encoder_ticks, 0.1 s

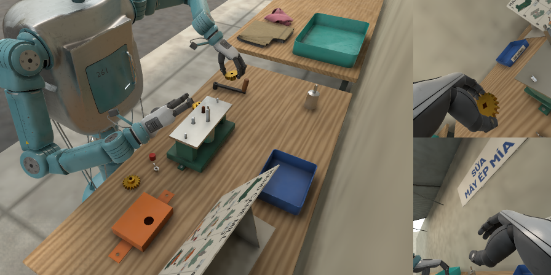R joints 15 21 -13 115 108 -34 -11, 455 -53 287, 2 100 -6, 81 2 58, 39, tips 15 20 124, 21 74 125, 4 74 125. L joints 78 81 -81 135 36 -59 61, 464 313 186, 21 6 -97, -97 11 -21, 50, tips 16 -12 124, 22 -78 125, 4 -75 126. Torso joints 308. Base. Camera 851 -625 797, -34 64 -69, 88 48 1
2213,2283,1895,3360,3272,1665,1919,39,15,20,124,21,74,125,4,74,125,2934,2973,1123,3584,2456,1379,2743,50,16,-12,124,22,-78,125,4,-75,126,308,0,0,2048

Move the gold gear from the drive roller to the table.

2211,2234,1904,3337,3311,1643,1860,39,16,20,124,21,74,125,4,74,125,2949,2980,1150,3555,2546,1483,2721,35,17,-36,120,21,-62,122,5,-66,123,308,0,0,2048
